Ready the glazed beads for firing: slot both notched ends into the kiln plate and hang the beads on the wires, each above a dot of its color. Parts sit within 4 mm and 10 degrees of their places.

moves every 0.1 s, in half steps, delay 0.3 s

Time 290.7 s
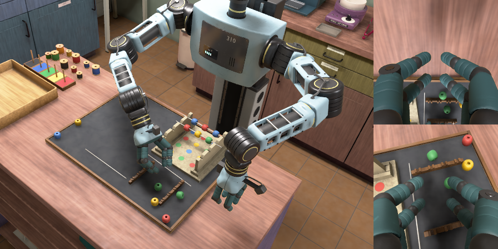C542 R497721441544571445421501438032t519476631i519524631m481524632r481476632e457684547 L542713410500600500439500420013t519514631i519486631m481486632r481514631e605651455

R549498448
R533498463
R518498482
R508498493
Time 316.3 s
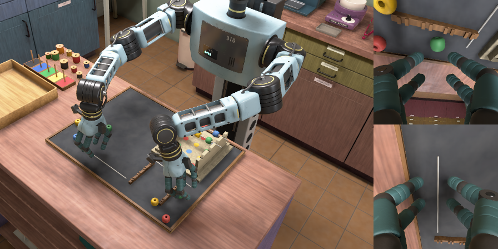C542 R438724465495600495561507579032t519476631i519524631m481524631r481476631e458674543 L513722425533593483545500589032t519524631i519476631m481476632r481524631e565656461

L499498502500522500500
hold
hold
hold
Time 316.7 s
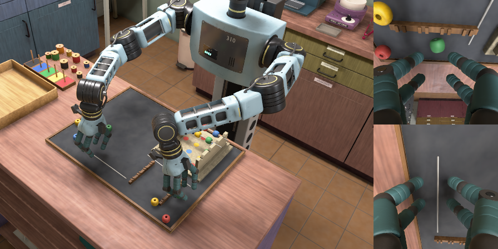C542 R438724465495600495561507579032t519476631i519524631m481524631r481476631e458674543 L512723425531593478558500582032t519524631i519476631m481476632r481524631e567655461

L502498501500496500500
L503498503500488500500
L504498505500480500500
L504498505500474500500
L504500505500470500500
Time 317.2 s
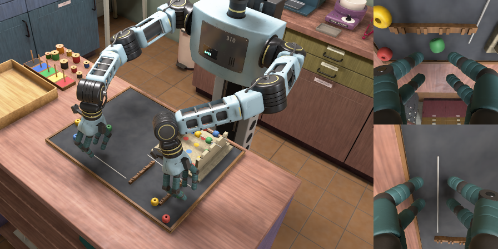C542 R438724465495600495561507579032t519476631i519524631m481524631r481476631e458674543 L512723425530593477560500580032t519524631i519476631m481476632r481524631e568655460

L502500508500470500500
L502500508500474500500
L504498505500480500500
L503498503500488500500
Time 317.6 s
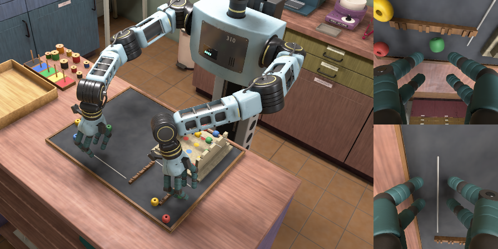C542 R438724465495600495561507579032t519476631i519524631m481524631r481476631e458674543 L513723425533593483547500588032t519524631i519476631m481476632r481524631e565656461

L503498503
hold
hold
hold
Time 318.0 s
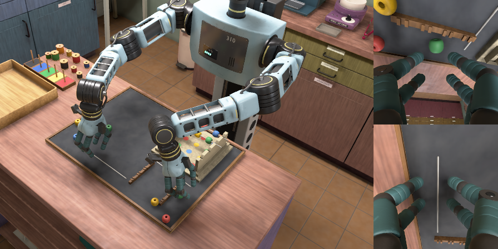C542 R438724465495600495561507579032t519476631i519524631m481524631r481476631e458674543 L513723426535593487537500593032t519524631i519476631m481476632r481524631e564657462

L501506502
L501514502
L501526502
L502532501
L502530501
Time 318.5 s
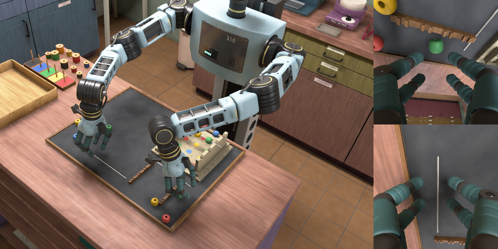C542 R438724465495600495561507579032t519476631i519524631m481524631r481476631e458674543 L513723426535593487537499593032t519524631i519476631m481476632r481524631e564658462

L503520503
L503510503
hold
hold
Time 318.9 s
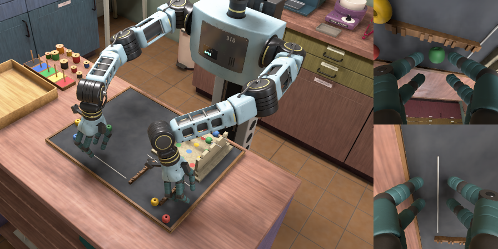C542 R438724465495600495561507579032t519476631i519524631m481524631r481476631e458674543 L513728426535593487537499593032t519524631i519476631m481476632r481524631e563660462

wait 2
Rt500494502i500506502m500506502r500494502
Rt500480503i500520503m500520503r500480503
Rt500468502i500533502m500533502r500467502
Rt500468498i500535498m500535498r500465498
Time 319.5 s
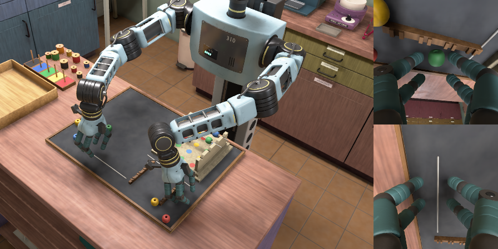C542 R438724465495600495561507579034t519475632i519525631m481525632r481475632e458674543 L513729426535593487537499593032t519524631i519476631m481476632r481524631e563660462

Rt500477497i500526497m500526497r500475497
Rt500488497i500514497m500514497r500486497
Rm500506498r500494498
hold
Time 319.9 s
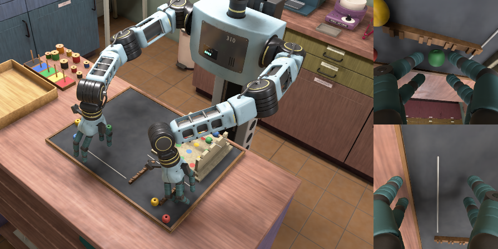C542 R438724465495600495561507579105t519439632i519560633m481560633r481440633e458674543 L513729426535593487537500593032t519524631i519476631m481476632r481524631e563660462

Rt500505500i500495500m500495500r500505500 Lt500494500i500506500m500506500r500495500
Rt500512500i500488500m500488500r500512500
R503500503500502500500t500512500 Lt500494500i500506500m500506500r500495500
Rt500511499i500490499m500490499r500510499 Lt500499500i500502500m500502500
Rt500511499i500490499m500490499r500510499 Lt500496499i500507498m500507498r500494499
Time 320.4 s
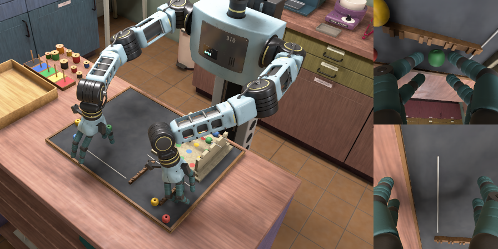C542 R438724465495600495561507579109t519437631i519563631m481563632r481437632e458674543 L513729426535593487537500593027t519521631i519478631m481478632r481522631e563660462

Rt500512494i500489497m500489498r500511498 Lt500493497i500511496m500511496r500490497
Rt500513487i500488490m500488491r500512491
R501500504t500516483i500485485m500486486r500515486 L501492504t500493498i500510497r500493498
R501502504500498500500t500513486i500484484m500484483r500516483 L501484504
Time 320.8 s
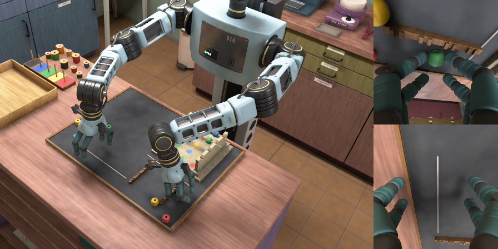C542 R438724465495600495562507578083t519451631i519551631m481551631r481449631e458674543 L513729426535593487537500593020t519518631i519482631m481483631r481518631e563660462

R501504504t500510490i500487487m500487486r500512486 L501470504
R503504503t500509495i500491491m500491490r500509490 L502454506r500501500
R503504503t500509497i500492494m500492494r500508494 L500436513t500496499i500507498m500498501r500503501e502462506
R503504503t500510499i500491497m500491497r500509497 L497420518t500497499i500506498m500496501r500505501e500454508
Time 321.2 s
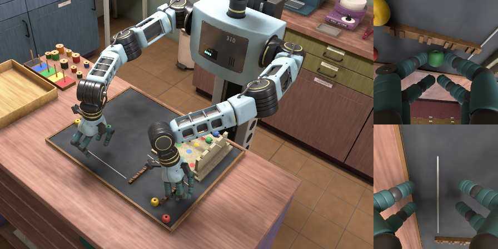C542 R438725465495600495562507578043t519471613i519531616m481532617r481469617e458674543 L513728426535593486537500593018t519516631i519483631m481492628r481509628e563659462

Rt500505500i500490499m500490499r500510499 L493412527t500498500i500504499m500495502r500505502e501454510
R501504504t500505500i500495500m500492500 L490410536m500495502r500505502
R501504504t500504500i500495500m500495500r500505500 L484422553t500497499i500505498m500498501r500501500
R501504504t500501500i500499500m500499500r500501500 L477438569
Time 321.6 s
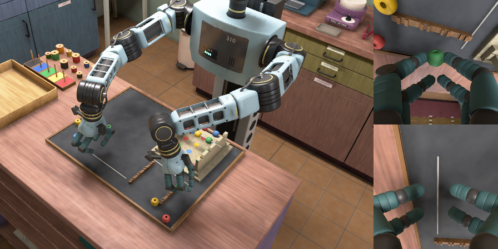C542 R438725465495600495561507579025t519481609i519522609m481523610r481477609e458674543 L512719427535593486537500593018t519517631i519483631m481491628r481511629e564654462

R503504503t500502499i500496498m500497498r500503498 L469460593t500497499i500504499m500499500r500501500
Rt500501500i500497500m500497500r500503500 L464478611m500500501r500501500
R501504504t500502499i500498499m500497499r500502499 L459492623t500495498i500508498m500503499r500498499
R501504504t500503498i500496498m500496498r500504498 L456498628i500509497m500504499r500496499
